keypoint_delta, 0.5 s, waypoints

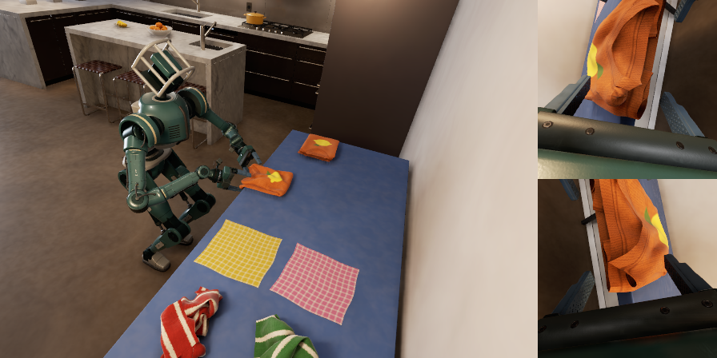R -33 914 1257, 92 33 19, 36 -93 -13, 101. L 15 915 1381, 54 33 -78, -35 92 14, 100. Base. Camera 1761, 6 57 82, 100 -10 0

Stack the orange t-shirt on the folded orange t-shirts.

R501498500509477497491524504 L501498500508476496491523503 B500500500
